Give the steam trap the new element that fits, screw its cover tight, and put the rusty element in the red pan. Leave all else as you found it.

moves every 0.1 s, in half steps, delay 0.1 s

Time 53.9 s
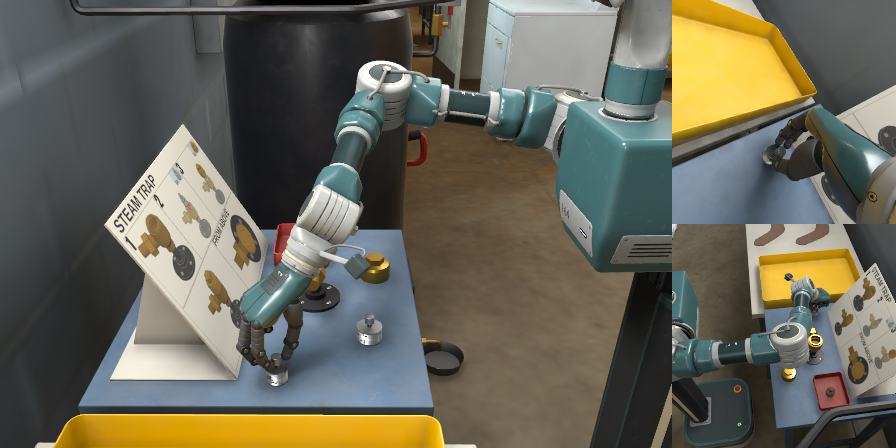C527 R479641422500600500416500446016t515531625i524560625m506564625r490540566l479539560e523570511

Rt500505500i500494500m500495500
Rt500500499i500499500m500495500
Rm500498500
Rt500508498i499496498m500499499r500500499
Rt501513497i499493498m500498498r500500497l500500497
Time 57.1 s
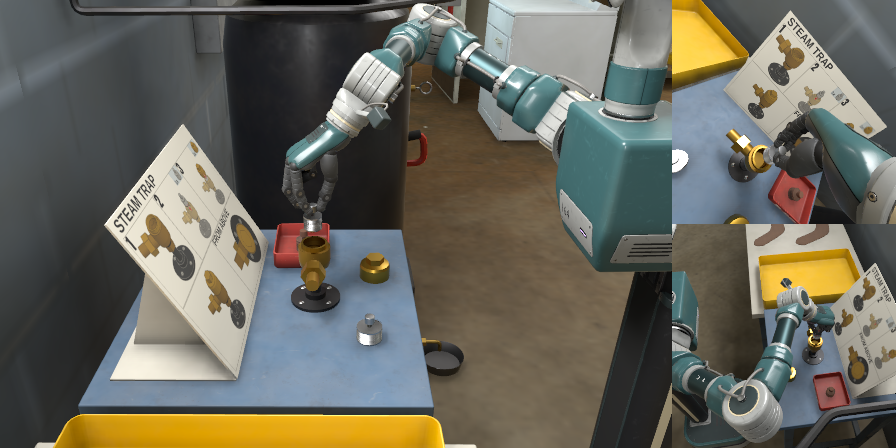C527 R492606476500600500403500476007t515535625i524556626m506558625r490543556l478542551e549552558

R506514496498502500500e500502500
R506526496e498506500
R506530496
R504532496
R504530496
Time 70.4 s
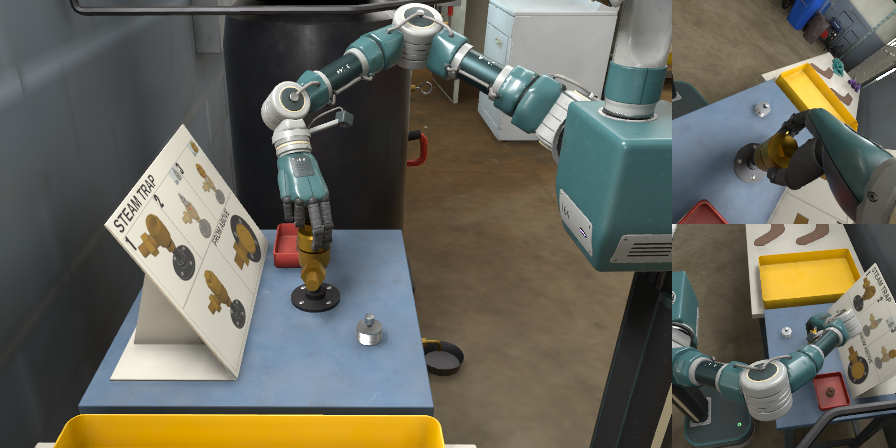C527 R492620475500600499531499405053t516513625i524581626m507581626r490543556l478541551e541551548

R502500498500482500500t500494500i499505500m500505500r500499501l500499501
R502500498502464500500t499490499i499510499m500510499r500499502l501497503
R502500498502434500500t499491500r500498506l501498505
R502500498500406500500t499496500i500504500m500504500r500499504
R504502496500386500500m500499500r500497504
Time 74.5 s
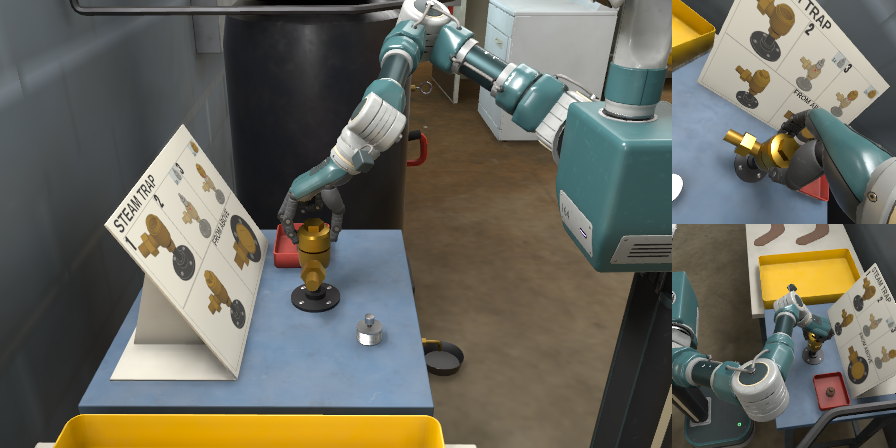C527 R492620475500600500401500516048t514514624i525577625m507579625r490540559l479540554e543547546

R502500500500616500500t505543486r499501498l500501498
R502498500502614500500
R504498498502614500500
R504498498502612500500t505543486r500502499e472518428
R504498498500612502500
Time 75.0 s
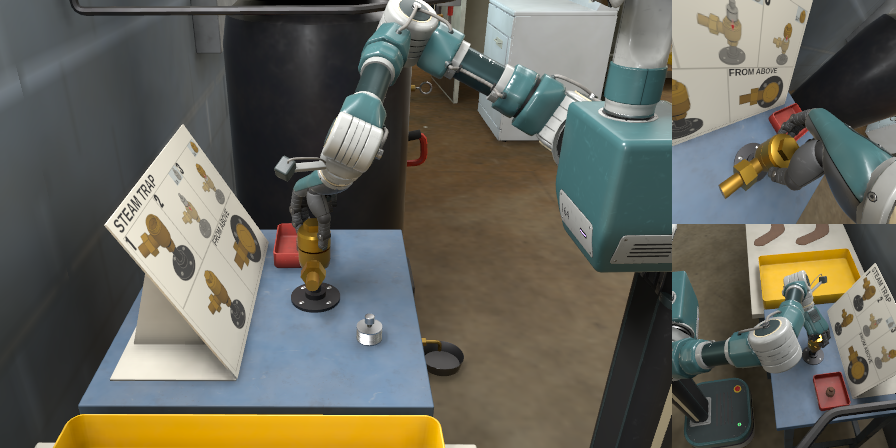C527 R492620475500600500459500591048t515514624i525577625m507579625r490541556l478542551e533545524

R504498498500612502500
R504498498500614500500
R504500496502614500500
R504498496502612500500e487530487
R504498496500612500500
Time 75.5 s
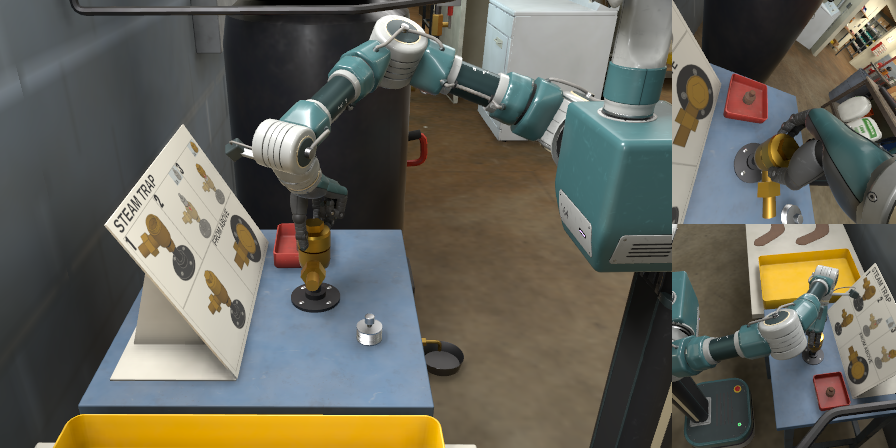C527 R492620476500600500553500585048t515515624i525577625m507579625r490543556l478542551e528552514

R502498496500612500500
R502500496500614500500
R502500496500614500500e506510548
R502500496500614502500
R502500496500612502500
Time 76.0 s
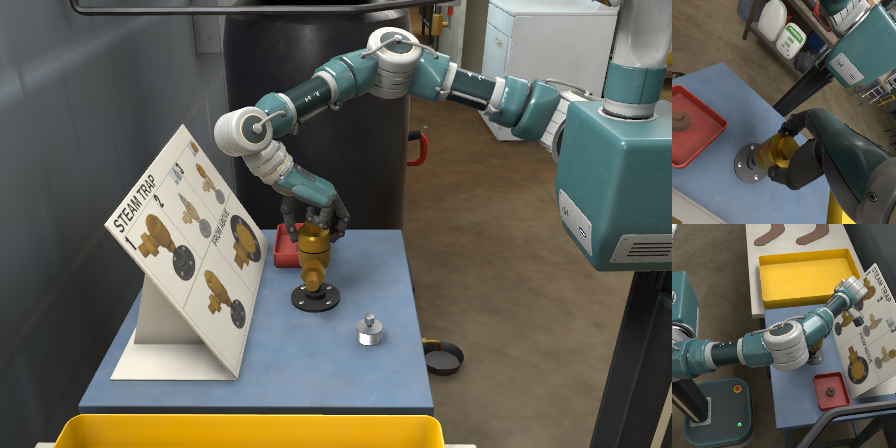C527 R492620476500600500600500504048t516515624i525578625m507579625r490543556l478542551e528557520

R502500496498612500500
R502500496498612500500e542482587
R500500498500608500500
R502500498500590502500t501523496i498488498m499488497
R500498498498566502500t501500500i500500501m500499500
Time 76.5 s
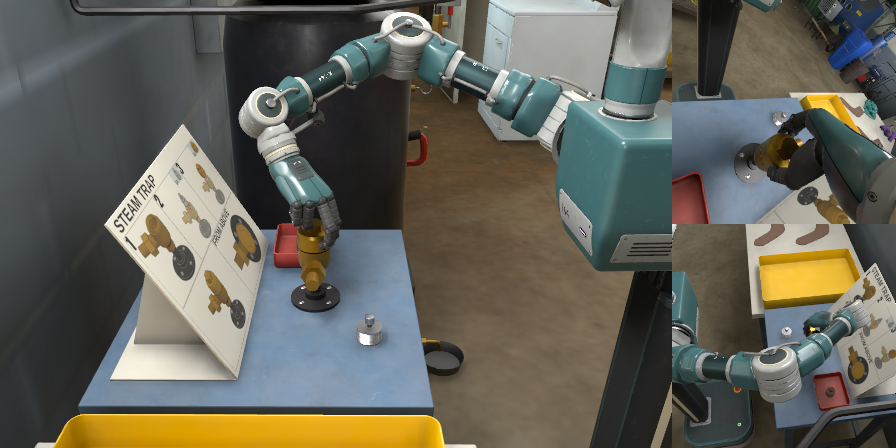C527 R492620475501600501561500420048t517514624i525577625m507578625r490543556l478542551e536553540

R500498498498540500500t500499500i500501500m500501500
R500500498t500499500i500502500m500502500e507506515
R502500498500504500500t499499500i500502500m500502500
Rt500499500i500502500m500503500
Rt499493500i499507500m500508500r500499504l500499503
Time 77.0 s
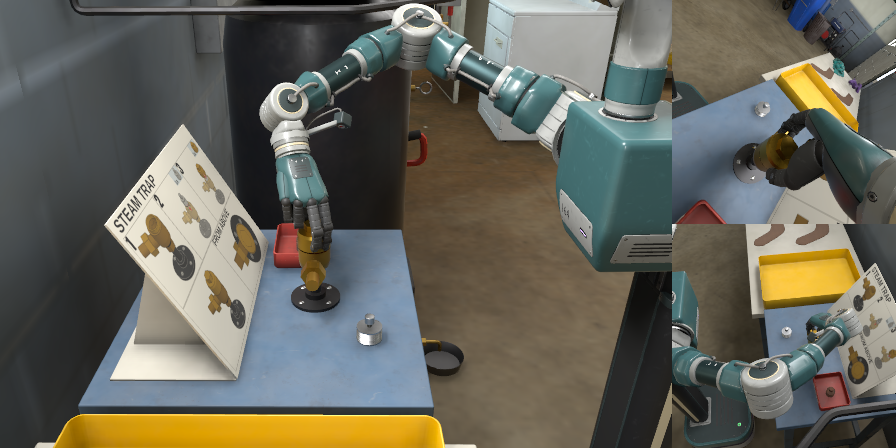C527 R492620475501600500532499405055t517511624i526580626m507580625r490543556l478542551e541551547

Rt498491500i499511500m500511500
Rt498493500i499508500m500507500r500498507l501498506
Rt499498500m500502500
R502500498500492500500r500500503l500500503
R502500498500478500500t500501500r500500502l500500502
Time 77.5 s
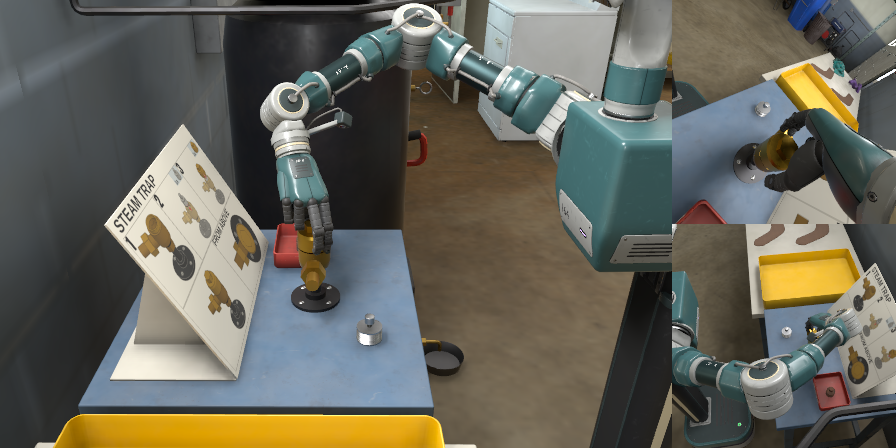C527 R492620475500600500532499405073t515502625i524590626m507591626r490541563l479539557e541551547

R502500498500452500500r500500502
R502500498500422500500
R502500496500396500500r500500502l501500501
R502498496500384500500
R504498496502378500500e457518401
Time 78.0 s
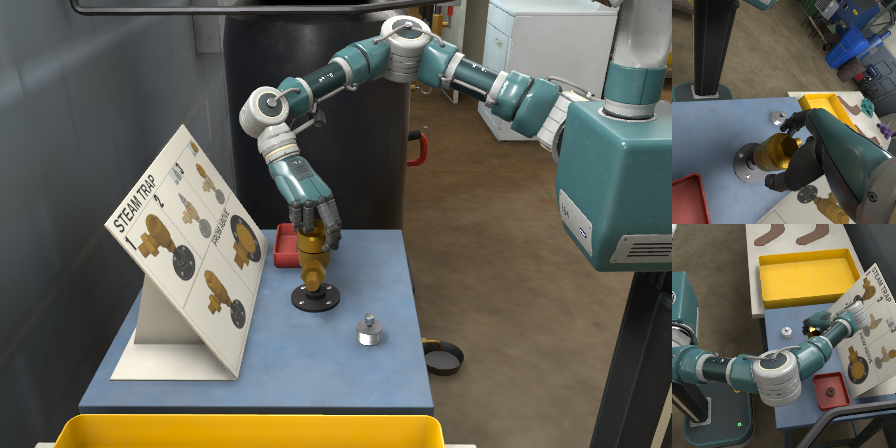C527 R492620475500600499573499432072t515503625i524590626m507590626r490541565l479539559e534556537

R504498498502376500500
R504498498502376500500
R504500498502376500500e488492431
R502500498502376500500
R502498500502376500500
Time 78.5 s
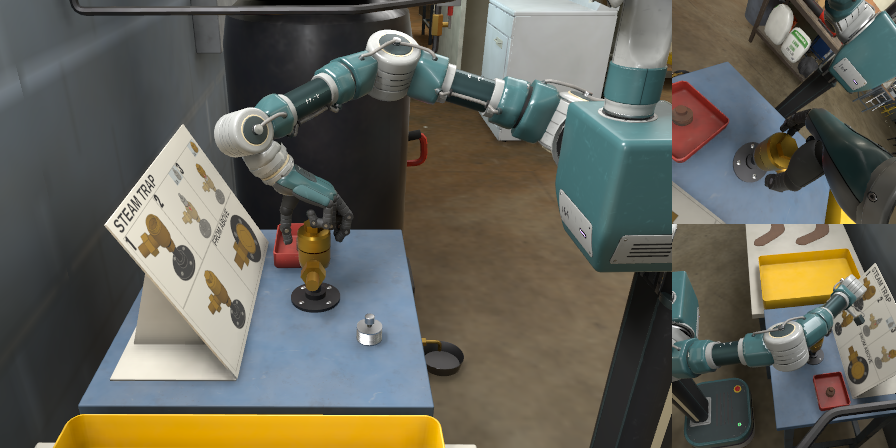C527 R492620475500600499598500519072t515503625i524590626m507590626r490541566l479539559e527558517

R502498500500376500500
R502498500500376502500e512466505
R502498498500376502500
R502498498502376502500e528444522
R502498498500376500500
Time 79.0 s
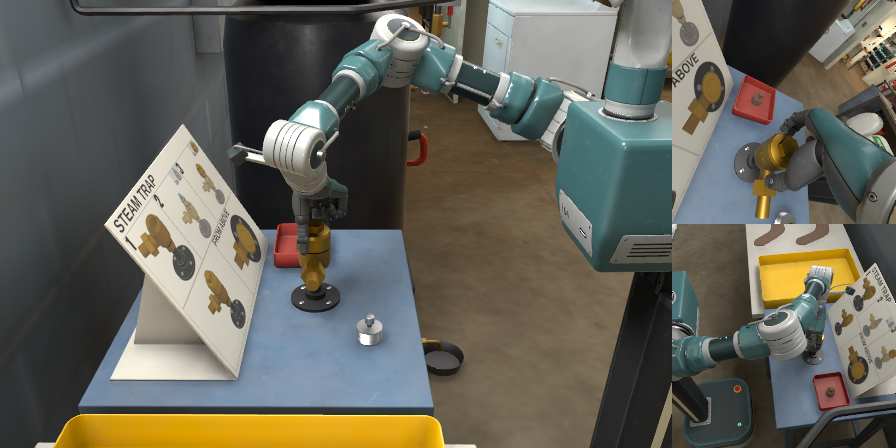C527 R492620475500600500520501598072t515503625i524590626m507590626r490541566l479539559e529550516

R504498498500378500500
R504500500500378498500
R502500500500378500500
R502498498500378500500
R504498498498378500500
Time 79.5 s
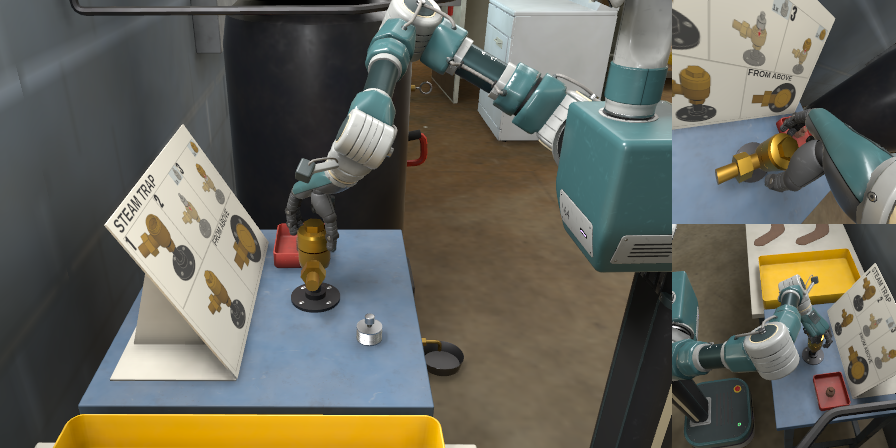C527 R492620475500600500424500565072t515503625i524590626m507590626r490541566l479539559e537543532

R504500498498380500500t500504500i499498500m499495500
R502500498498384500500e550536596
R502500498498398500500t500504500i500498500m500495500
R500498498498426500500t500504500i500498500m500495500
R500500498498456500500t500504500i500498500m500495500
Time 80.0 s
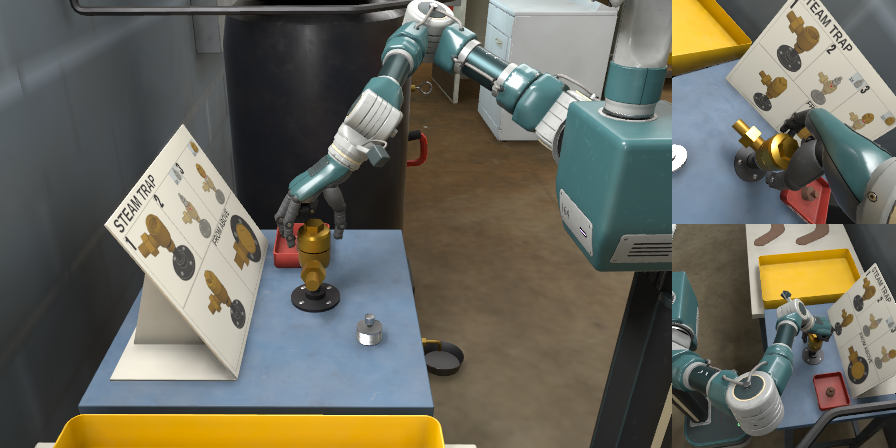C527 R492620475500600501402500479066t515506625i524589626m506586626r490541566l479539559e548550556

R500498498498480500500t500504500i500498500m500495500
Rt500504500i500497500m500495500
Rt499504500m500499500
Rt499499500i500497500
Ri500497500
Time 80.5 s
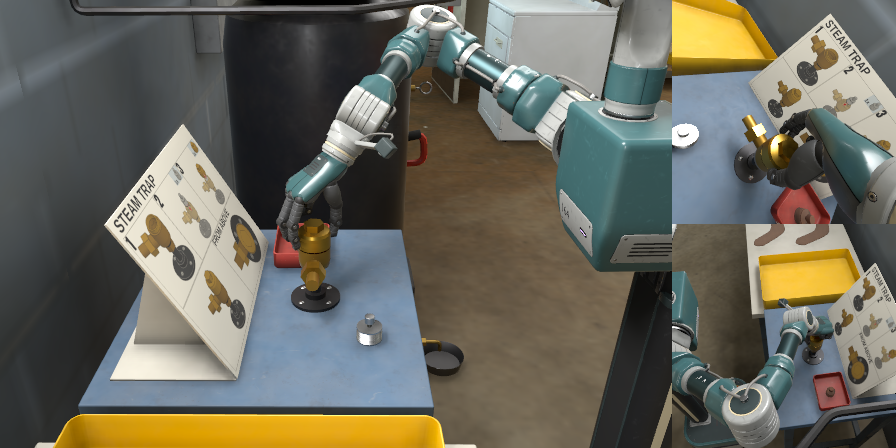C527 R492620475500600500412500452056t515511625i524585626m506580626r490541566l479539559e550553559

Ri500496500
R502500498500502500500
R502500498500514500500i500496500
R502500498500530500500i500495500
R502500498500558500500i500494500e483474467
R502500498502584500500t501514499i499493499m500493498r500500499l500500499
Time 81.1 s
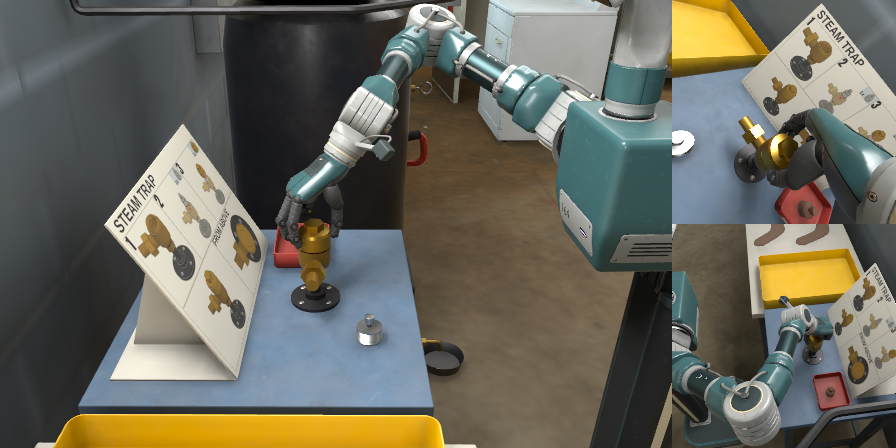C527 R492620475500600499406500465055t515510625i524579626m506581626r490541566l479539559e549552558

R502498498502604500500t502530495i498486497m500485496r500500497l500500497
R504500500502612500500t504542487i497479494m499479493
R502498500502614500500t504540488i498479495r500500497
R502498500502614500500t504542487i498476494m500476493r500500497l501500498e455486399
R502498500502614502500t503541487l501501498
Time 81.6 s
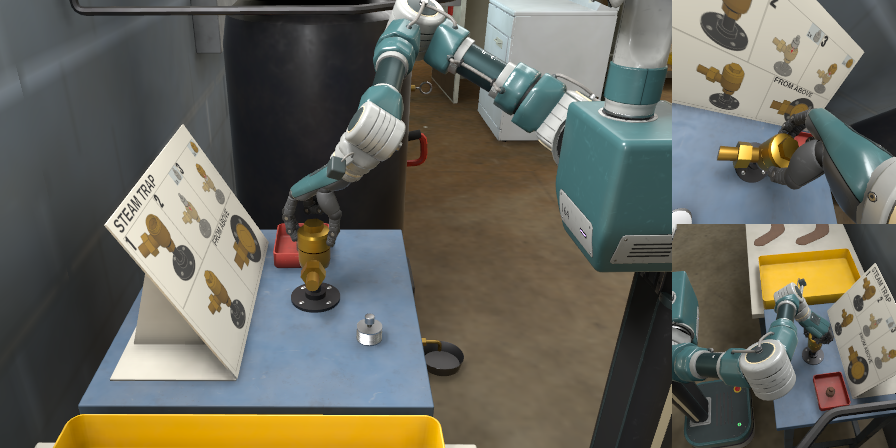C527 R492620475500600499410500543048t516515624i524578625m505579625r490541563l479539557e540545540

R504498498502614502500i497476494r500500497l500501498
R504498498502612500500t503542486l500500498e469514422
R504498498502612500500r500501497l500500498
R504498498502612500500
R504498498502614500500r500501498l500501498
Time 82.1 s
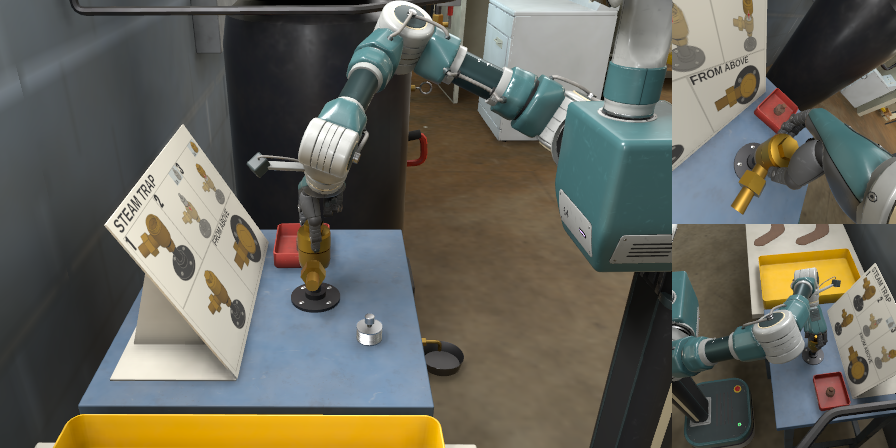C527 R492620475500600500495500600048t516515624i525577625m507579625r490541559l479540553e532546519

R504498496500614502500
R504498496500612502500r499501498e486528481
R504498496500612500500
R504498496502612500500
R504498496500614500500
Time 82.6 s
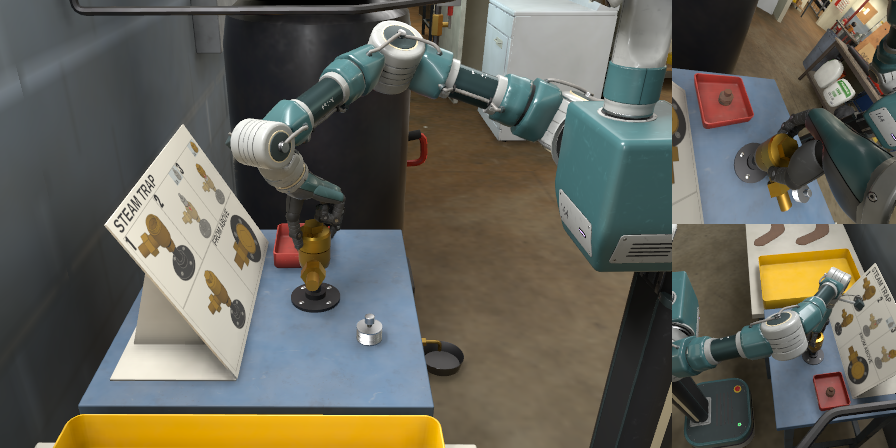C527 R492620476500600500574500568048t516515624i525577625m507579626r490542556l478541551e528554513

R504498496500614500500
R502498496500614500500
R502498496500612500500e518498565
R502498496500612500500
R502498496500612500500
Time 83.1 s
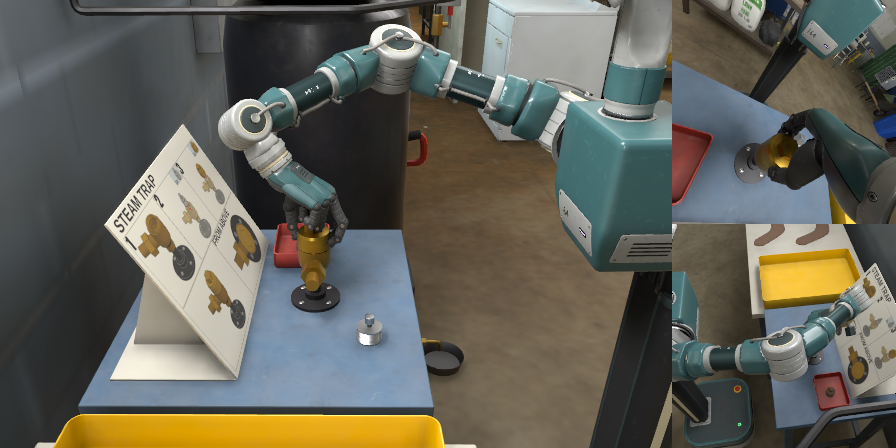C527 R492620476500600500595500468048t516515624i525577625m507578626r490542556l478541551e529557525

R500498496500610500500
R500498496500604502500t502535491i497481496m499481494l500501500
R500498496498582502500t500514498i499493499m499493498l500501500
R500498498498556500500t500499500i500501500m500501500l500499500
R500498498498530500500l500499500
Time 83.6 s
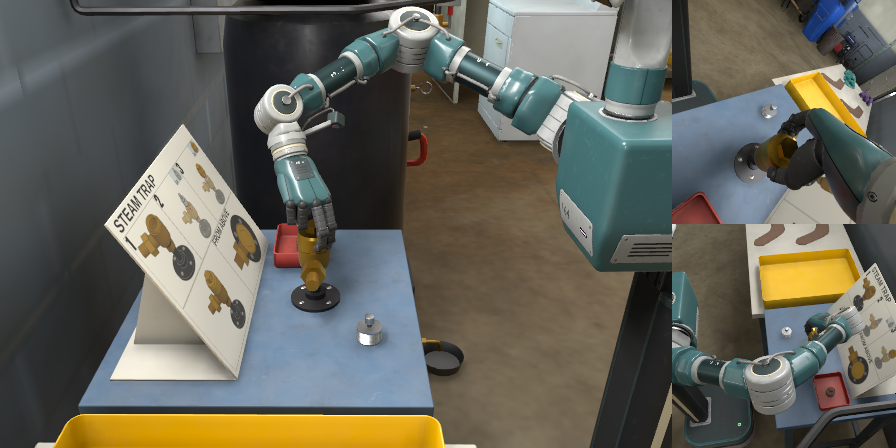C527 R492620475500600500540500408050t516513625i526577625m507578625r490542556l478542551e539552544

Rt500499500i500502500m500502500
Rt499499500i500502500m500502500
Rt499496499i500505500m500505500r500500501l501500501
Rt499491499i499510500m500509500r500500503l501500503
Rt499492500i498510500m499510500r500499503l501499503
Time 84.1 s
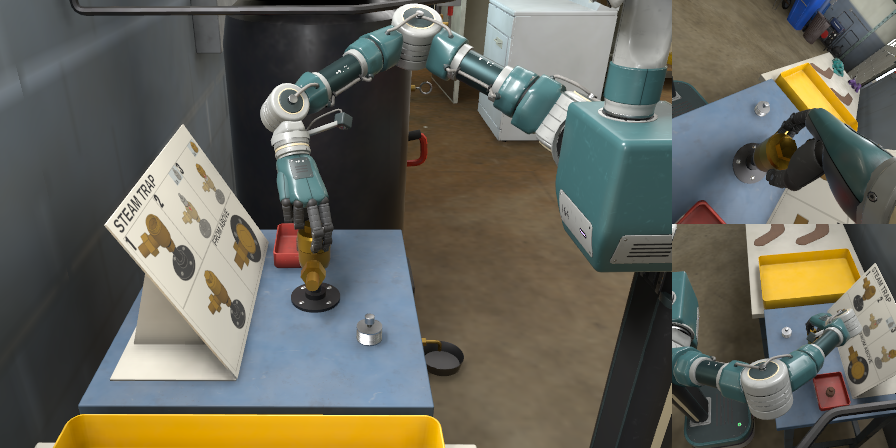C527 R492620475500600499531499405059t516509624i526582626m507583626r490542557l478541552e541551547

Rt499496500i498505500m499505500r500498507l501498505
R504500500
Rt500501500r500500504l500499504
Rr500500502l500500502
Rr500500502
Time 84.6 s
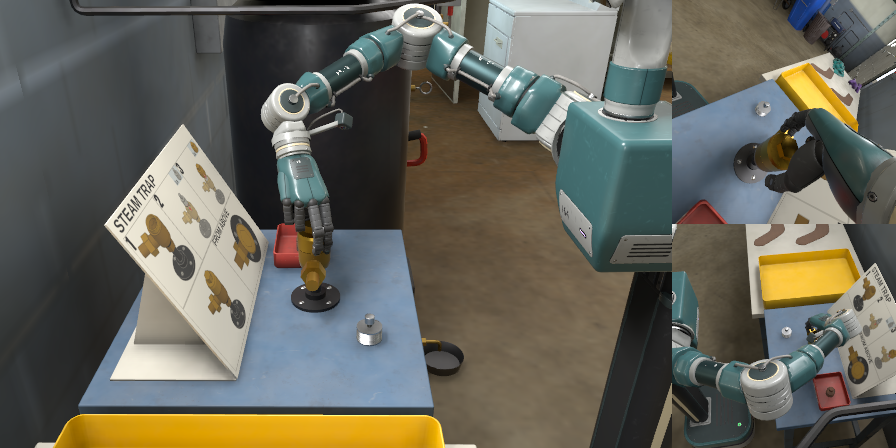C527 R492620475500600499532499405072t515503624i524590626m506590626r490540564l479539558e541551547

Rl501500501
Rt500501500
R502500498502492500500
R502500498500478500500
R502500498500452500500
R502498498500422500500
R502498496502396500500
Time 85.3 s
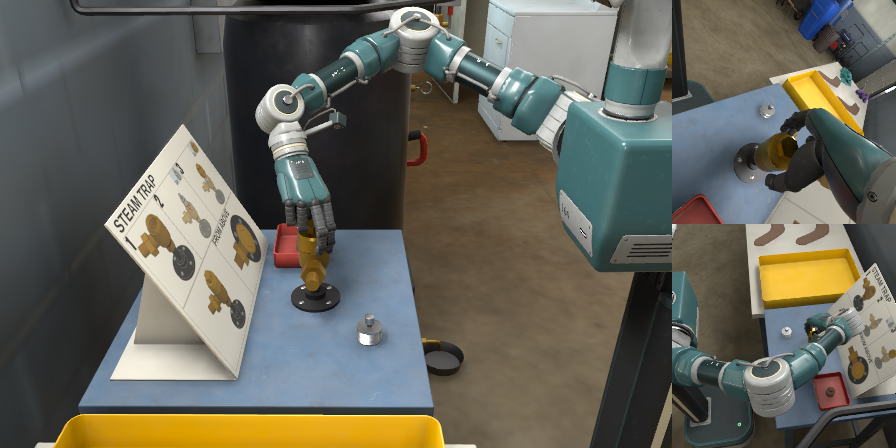C527 R492620476500600499546499411071t515504624i524590626m506590626r490540566l479539559e539553545

R502500496502384500500
R504500496500378500500e458518403
R504498498500376500500
R504498500502376500500
R504498500502376500500
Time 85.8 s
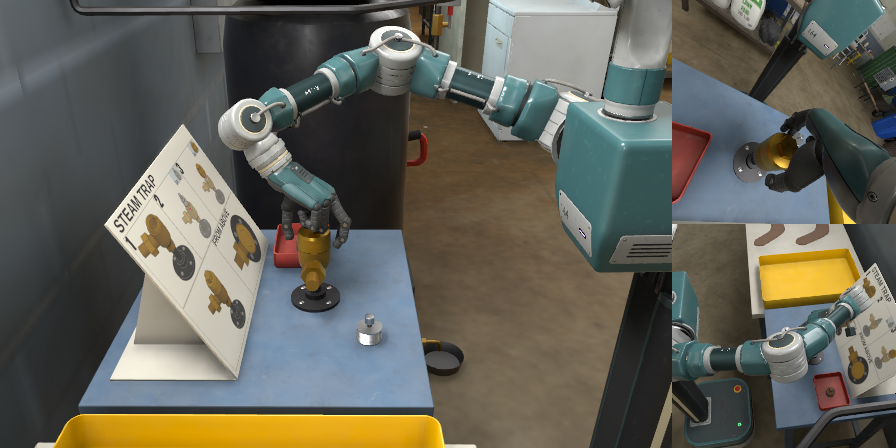C527 R492620475500600499599500488071t515504624i524590626m506590626r490540566l479539559e528558524

R504500498502376500500e496484448
R502498498502376500500
R502498498502376502500
R502498500502376502500
R502498500500376500500e518462519
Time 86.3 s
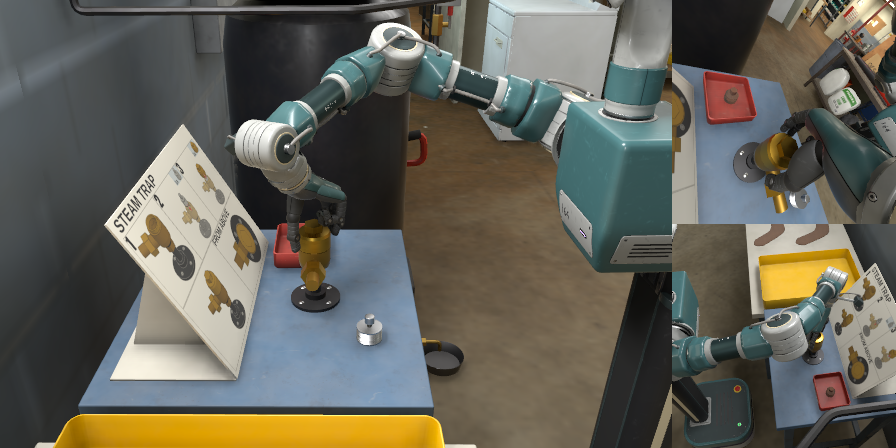C527 R492620475500600499559500581071t515504624i524590626m506590626r490540566l479539559e528554514

R502498498500376500500e528444522
R502498498500378500500
R504498498502378500500
R502500500500378500500
R502500500500376500500
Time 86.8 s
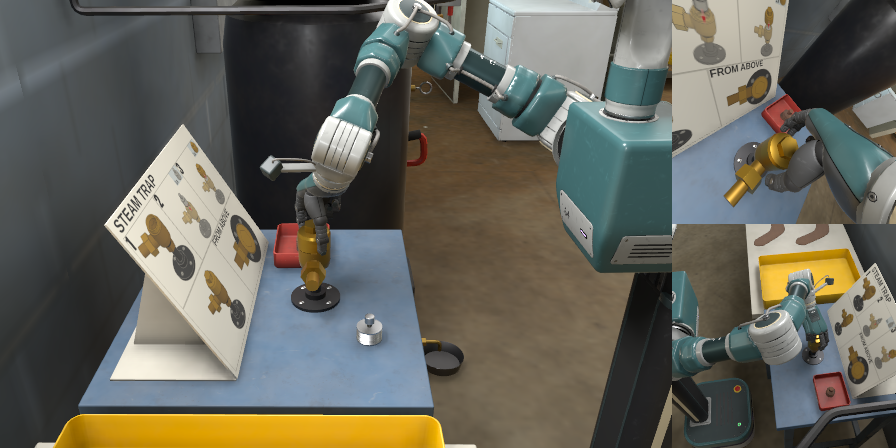C527 R492620475500600500458500591071t515504624i524590626m506590626r490540566l479539559e534544523

R504500498498378500500
R504498498498378500500
R502498498498380500500t500506501i500496500m500495500
R502500498498384500500e550536596
R502500498498398500500t500505500i500496500m500495500
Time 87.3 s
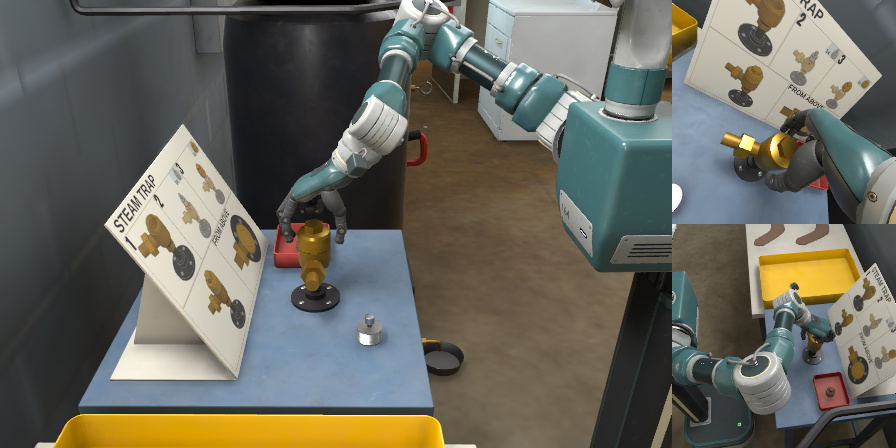C527 R492620475500600500400500508069t515505624i524589626m506589626r490540566l479539559e544547548

R500498498498426500500t500503500i500496500m500495500
R500498498498456500500i500496500m500495500
R500500498498480500500t500503500i500496500m500495500
Rt500503500i500495500m500495500
Rt500504500i500495500m500499500
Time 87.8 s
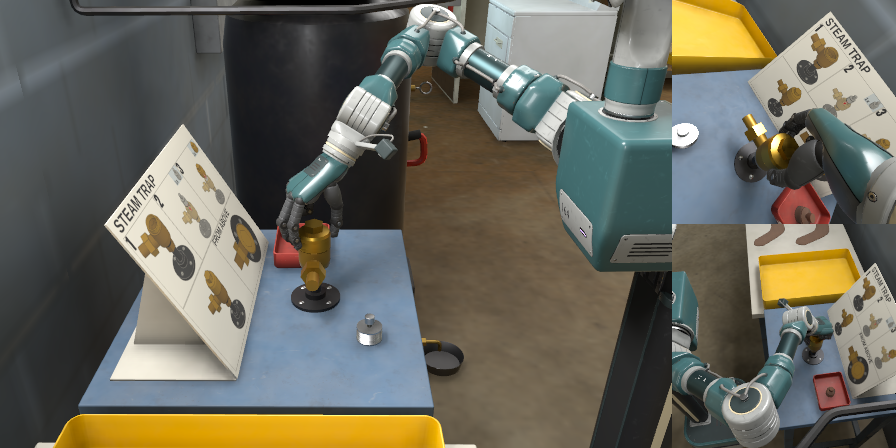C527 R492620475500600500412500452055t515511625i524582626m506581626r490540566l479539559e550552559

Rt500499500i500495500
Rt500513498i499494499m500492498r500500499l500501499
Rt502529494i499487498m500484496r500500497l500500498
R502500500500502500500t503543487i498479496m500478493l501500497
R502498500500514500500r500500497l501500497
R502498498500532500500t503543486i498477495m499476492r500500497
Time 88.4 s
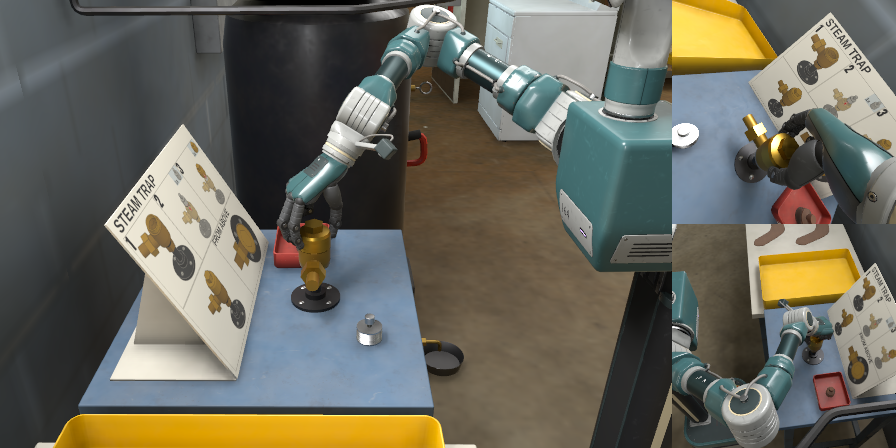C527 R492620475500600500412500452050t516514624i524579625m506579625r490540564l479539558e550553559

R502500498502562500500t503542486r500500497l500500498e479476464
R502500498502590500500r500500497l500500498
R502500498502608500500
R502500500500616500500r500501497l500501498e452468404
R502498500502620500500
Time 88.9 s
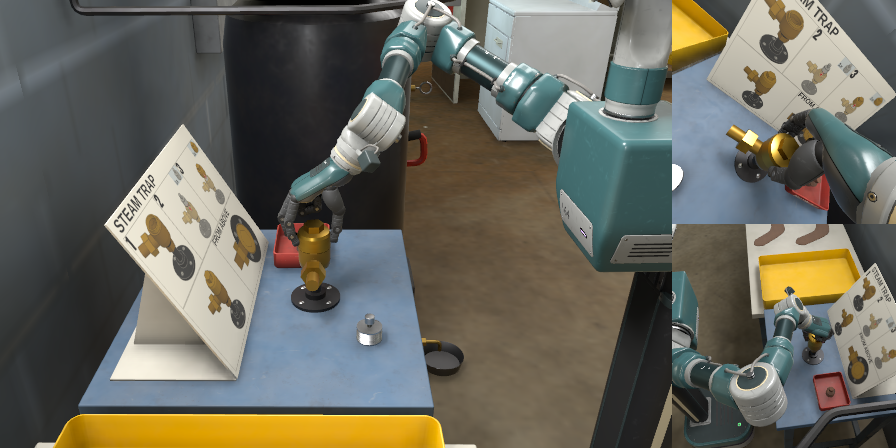C527 R492620475500600500400500508049t516515624i525578625m506579625r490540560l479539554e544547548

R502498500502620500500
R502498500502620500500r500501498l500501499
R504498500502620500500
R504498500502620500500e469518422
R504498500502620500500r500502499l500501499
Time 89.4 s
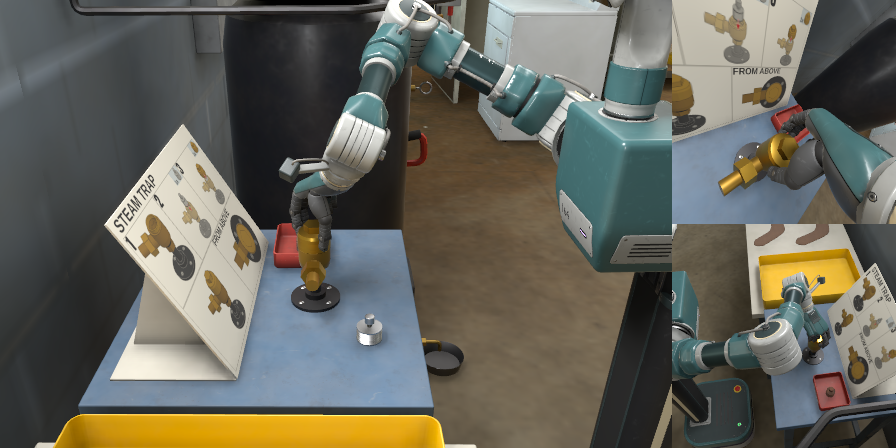C527 R492620475500600499446501584049t516515624i525578625m506579625r490541557l478541552e533546525

R504498500502618500500
R504498500502618500500
R506498497500618502500
R506498497500620502500e487530491
R506498497500620500500
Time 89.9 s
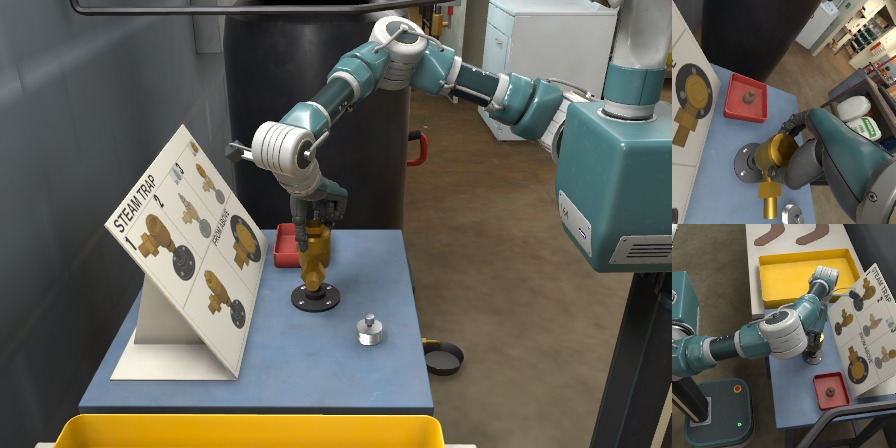C527 R492621476500600500554500584049t516514624i525578625m506578625r490543556l478542551e528553514

R504498498500618500500
R504498498500618500500
R504498498500618500500e509508555
R504498496500616500500
R504498496500610500500
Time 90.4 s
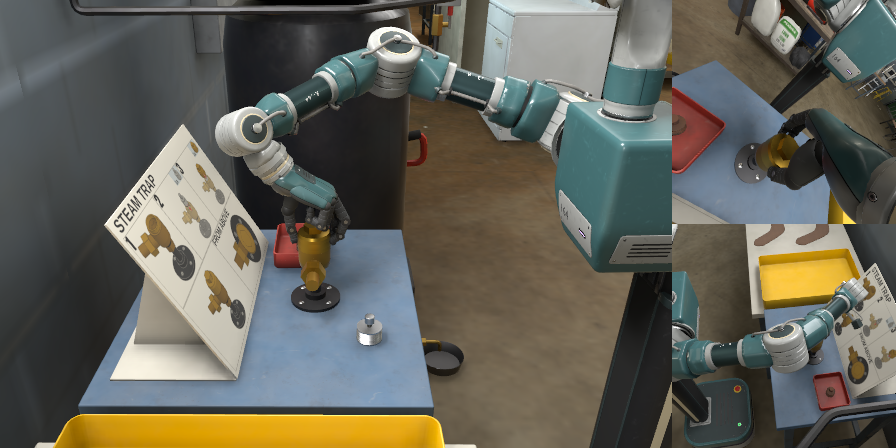C527 R492621476500600500600500498049t516514624i525577625m506578625r490543556l478542551e528557522

R502498496498598500500
R502498498498584500500
R502498496500574500500e531484554
R502498496500568500500
R500498496500564502500t508544486i496479495m499477493
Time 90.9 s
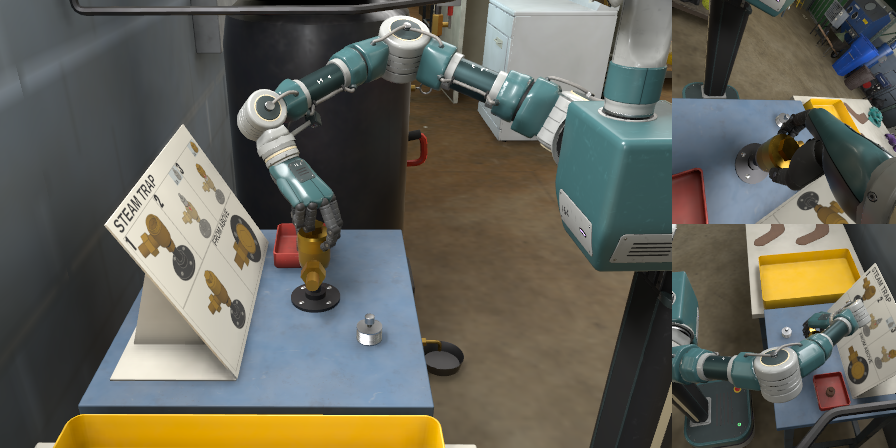C527 R493621476501600500568500426048t512514624i525576625m507578625r490543556l478542551e535554539

R498498496498560502500
R498498496498548502500t512544486
R496498496500534502500e517504529
R494498495500520502500t520544486m497476492
hold
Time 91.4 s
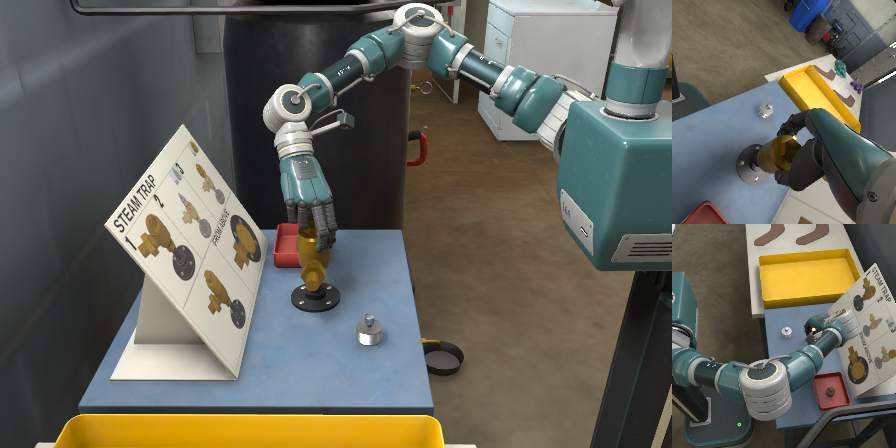C527 R494621476501600500531500405047t504515623i526574625m509579626r490543556l478542551e541551547

Rt523544486m497475492
Rt524544485
Rt525545485
R492498497500504502500t513526496i497490498m497486497
R494496497500500502500t498503500i500499500m499499500
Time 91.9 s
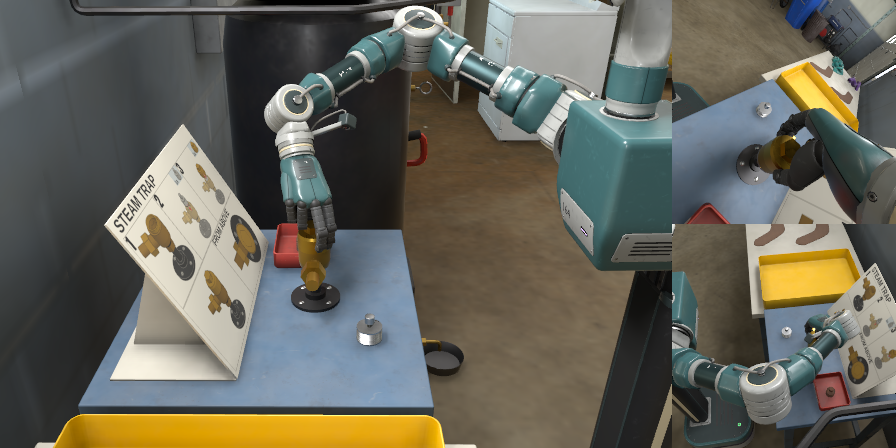C527 R494621476501600500530499405047t508514624i526574625m509579626r490543556l478542551e541552548

R494496497500496502500t495500499i500501500m500501500
R494496497t495500499i499501500m500501500
Rt496500499i499501500m500502500
Rt499499500i499501500m500503500
R504494502t503494500i499506500m500507500r500499502l500499501
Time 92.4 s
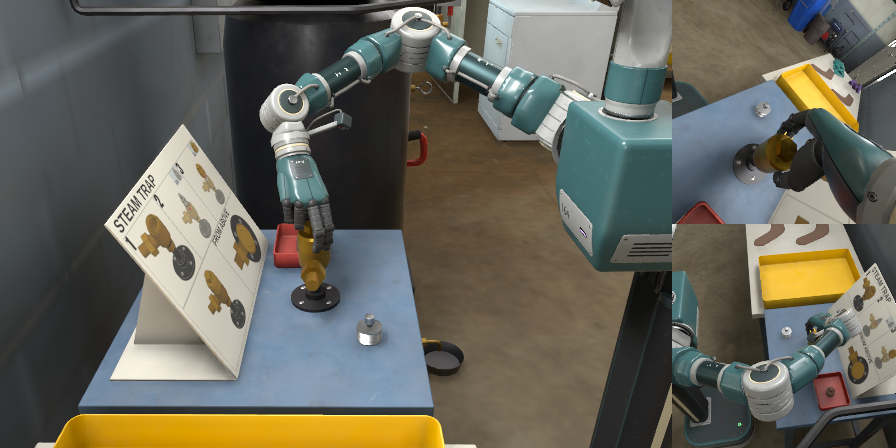C527 R492620475501600499532499405053t505511623i527578626m509581626r490543556l478542551e541553547

R504482500500496500500t507491500i498512499m499511499r500498506l501498505
R506464499500490500500t508488500i498517499m498515499r500499504l501499504
R510444497500484500500t506492501i498511500m498510500r500497504l501498504
R526428498502472502500m499504500r500498504l501498503
R550422496502456500500m499498500
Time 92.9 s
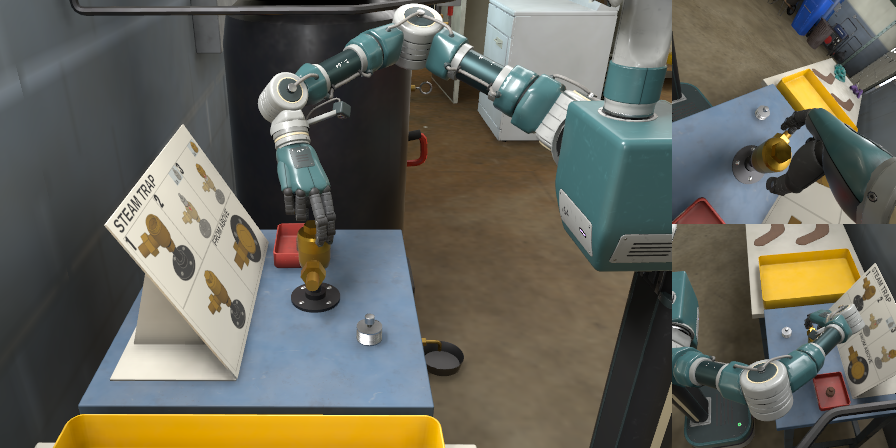C527 R493614475500600499537499407082t513499624i524595625m507597625r490541561l479540555e542550547

R576424496500442500500t501501500l500500502
R590430494500436498500r500500502
R586442497500440500500
R566458496502454498500l500501501
R540476497502470498500r500501501
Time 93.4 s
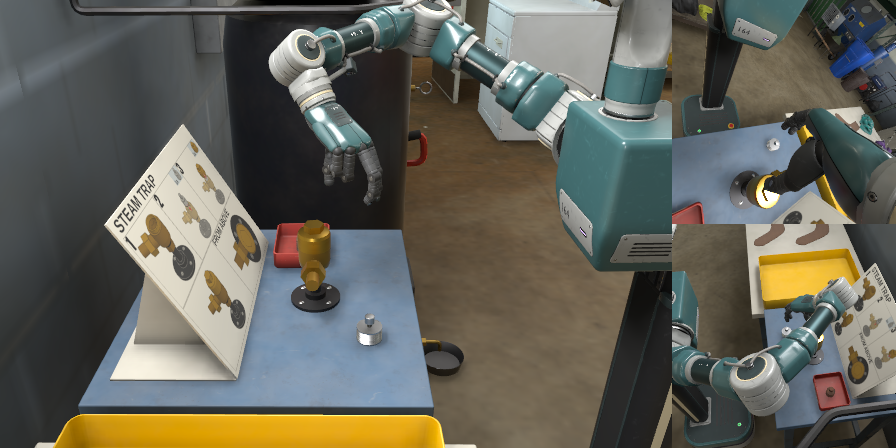C527 R510596475499600499574500433081t515499624i523595625m506595625r490539565l479539558e545544547

R518488498
R508496497
hold
hold
R502500498
